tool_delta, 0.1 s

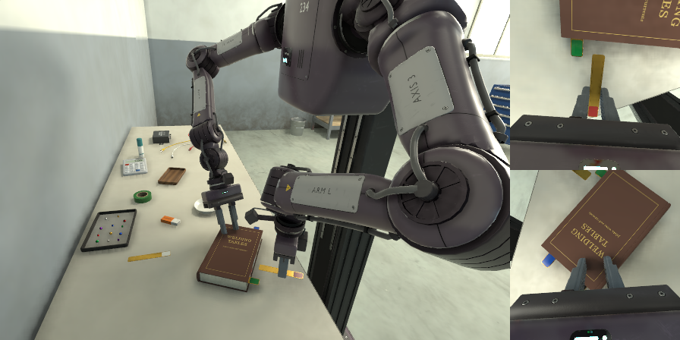R -49 490 625, 27 87 -42, -84 0 -54, 28. L 96 492 477, 0 100 0, 22 0 98, 17. Base. Camera 541, 2 43 90, 100 -5 0

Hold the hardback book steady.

R488500510500497500499 L505504519500500500484 B500500500
